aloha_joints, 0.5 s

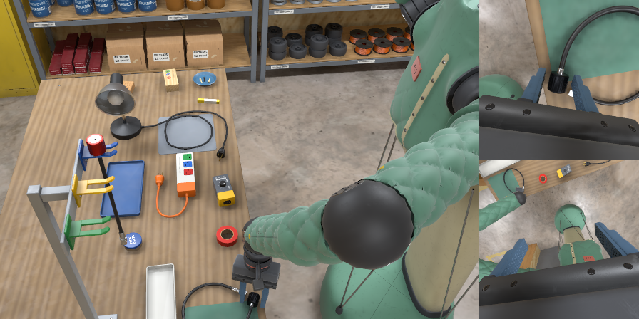R joints 141 22 -95 99 -42 97 -102, 540 67 1573, 0 0 -100, 0 -100 0, 110. L joints -66 138 22 122 66 -52 156, 597 377 825, 8 26 -96, 96 -29 0, 44. Torso joints 748. Camera 656 984 1938, -3 -71 -71, -100 3 0
[-1.151, 2.405, 0.379, 2.123, 1.149, -0.903, 2.725, 0.40, 2.457, 0.390, -1.652, 1.725, -0.727, 1.698, -1.783, 1.00, 0.748]

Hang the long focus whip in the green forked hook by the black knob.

[-1.149, 2.449, 0.347, 2.121, 1.141, -0.862, 2.767, 0.40, 2.458, 0.388, -1.651, 1.723, -0.726, 1.699, -1.782, 1.00, 0.747]
